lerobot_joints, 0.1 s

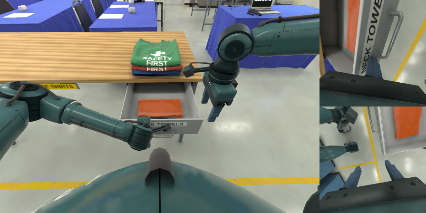R joints 116 43 -113 118 106 -78 -22, 386 -160 902, -2 -1 -100, 100 3 -2, 69. L joints 76 23 -114 118 26 -84 21, 420 60 727, 62 2 -78, -78 -1 -62, 0. Torso joints 297. Base. Head 0 48. Camera 108 0 1223, 67 0 -74, 0 -100 0
{"right_j1.pos": 116.2, "right_j2.pos": 42.8, "right_j3.pos": -113.1, "right_j4.pos": 117.8, "right_j5.pos": 105.6, "right_j6.pos": -78.3, "right_j7.pos": -22.3, "right_grip.pos": 63, "left_j1.pos": 75.9, "left_j2.pos": 23.4, "left_j3.pos": -113.7, "left_j4.pos": 118.2, "left_j5.pos": 26.1, "left_j6.pos": -83.9, "left_j7.pos": 21.2, "left_grip.pos": 0, "t1.pos": 297.2, "forward.pos": 0.0, "left.pos": 0.0, "turn_left.pos": 0.0, "pan.pos": 0.0, "tilt.pos": 48.1}

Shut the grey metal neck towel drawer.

{"right_j1.pos": 116.2, "right_j2.pos": 42.7, "right_j3.pos": -113.1, "right_j4.pos": 117.7, "right_j5.pos": 105.7, "right_j6.pos": -78.4, "right_j7.pos": -22.4, "right_grip.pos": 63, "left_j1.pos": 76.7, "left_j2.pos": 22.8, "left_j3.pos": -114.4, "left_j4.pos": 116.1, "left_j5.pos": 25.5, "left_j6.pos": -82.8, "left_j7.pos": 21.7, "left_grip.pos": 0, "t1.pos": 296.6, "forward.pos": 0.0, "left.pos": -0.1, "turn_left.pos": 0.0, "pan.pos": 0.0, "tilt.pos": 48.0}
